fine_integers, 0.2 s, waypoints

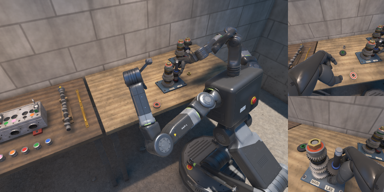R 467 31 113, 10 49 -87, 98 -20 0, 52, tips 15 2 124, 15 94 126, 7 43 67, -10 41 58, -22 41 53. L 349 415 255, 0 -50 -87, -100 0 0, 26, tips 15 -18 125, 15 -75 125, 7 -43 74, -10 -40 66, -22 -39 59. Base. Camera -269 820 842, 62 -41 -67, -59 -80 -5
46700,3065,11300,-21306,-17445,-5745,5153,1529,185,12444,1506,9356,12575,656,4320,6655,-980,4114,5842,-2213,4061,5275,34856,41508,25457,19249,-19282,5189,2597,1523,-1815,12459,1540,-7502,12540,661,-4322,7431,-975,-4015,6590,-2161,-3941,5931,0,0,0

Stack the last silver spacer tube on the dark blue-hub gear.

46702,3042,11301,-21313,-17446,-5742,5257,1548,38,12430,1508,9280,12578,656,4320,7255,-985,4058,6254,-2213,4061,5675,34860,41519,25460,19256,-19290,5180,2572,1538,-1807,12458,1531,-7448,12541,662,-4323,7442,-981,-4024,6541,-2133,-3934,5876,-2,-1,-3
